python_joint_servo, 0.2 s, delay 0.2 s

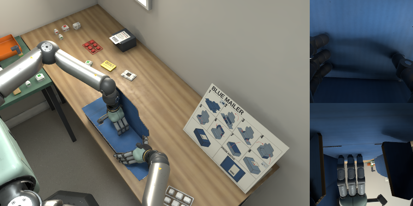R joints 82 47 -111 93 -26 33 -41, 524 -79 29, -8 80 -60, -100 -9 0, 126, tips 0 -85 139, 23 78 144, 0 80 143, -23 87 138. L joints 96 18 -113 89 -69 6 70, 546 80 20, 0 -1 -100, 2 100 -1, 87, tips 0 53 145, 23 -51 146, 0 -51 147, -23 -51 146. Torso joints 689. Base. Camera 235 -623 1200, 37 47 -80, 78 -62 0
right.servo_j([1.437, 0.825, -1.937, 1.629, -0.454, 0.569, -0.710])
right.gripper.move(0.126)
right.move_thumb(0.000, -0.085, 0.139)
right.move_index(0.023, 0.078, 0.144)
right.move_middle(0.000, 0.080, 0.143)
right.move_ring(-0.023, 0.087, 0.138)
left.servo_j([1.673, 0.314, -1.966, 1.547, -1.196, 0.105, 1.218])
left.gripper.move(0.087)
left.move_thumb(0.000, 0.053, 0.145)
left.move_index(0.023, -0.051, 0.146)
left.move_middle(0.000, -0.051, 0.147)
left.move_ring(-0.023, -0.051, 0.146)
torso.move(0.689)
base.move(0.000, 0.000, 0.000)

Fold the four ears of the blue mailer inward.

right.servo_j([1.434, 0.821, -1.937, 1.631, -0.457, 0.559, -0.703])
right.move_thumb(0.000, -0.070, 0.146)
right.move_index(0.023, 0.068, 0.148)
right.move_middle(0.000, 0.071, 0.147)
right.move_ring(-0.023, 0.082, 0.141)
left.servo_j([1.653, 0.321, -1.970, 1.541, -1.170, 0.098, 1.209])
left.gripper.move(0.072)
left.move_thumb(0.000, 0.044, 0.146)
left.move_index(0.023, -0.050, 0.147)
left.move_middle(0.000, -0.050, 0.147)
torso.move(0.688)
